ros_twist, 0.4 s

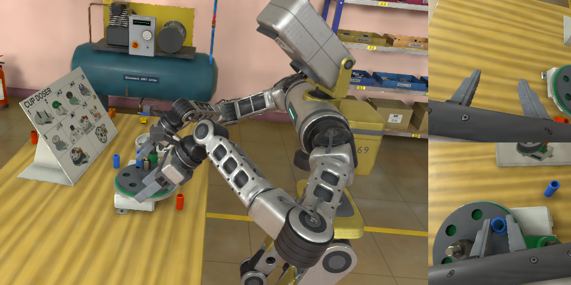R 552 -111 127, 63 10 -77, 16 -99 0, 22. L 479 260 241, 67 -6 -74, -8 -100 0, 60. Base. Camera 363 1054 761, -4 -90 -44, -100 0 9

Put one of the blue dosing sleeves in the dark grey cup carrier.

right_twist: {linear: {x: -0.001, y: 0.000, z: -0.039}, angular: {x: 0.00, y: -0.01, z: 0.01}}
right_gripper: {position: 0.018}
left_twist: {linear: {x: 0.000, y: 0.000, z: 0.000}, angular: {x: 0.00, y: 0.00, z: 0.00}}
left_gripper: {position: 0.060}
cmd_vel: {linear: {x: 0.000, y: 0.000}, angular: {z: 0.000}}
